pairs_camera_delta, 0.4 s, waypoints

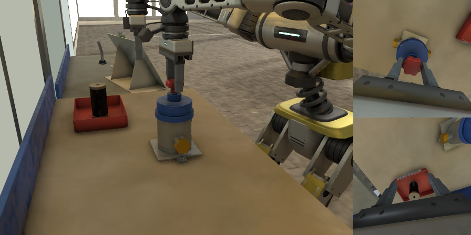R -121 -208 990, 0 92 38, 11 38 -92, 79. L -5 -87 802, 0 92 38, -38 -35 86, 46. Base. Camera 417, 1 -92 -38

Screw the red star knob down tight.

R: position x=+0 y=+0 z=+0 | L: position x=+0 y=+0 z=+0 rotation rx=+0.0 ry=+47.6 rz=+20.1 grip=-8 | base forward=+0 left=+0 turn_left=+0.0
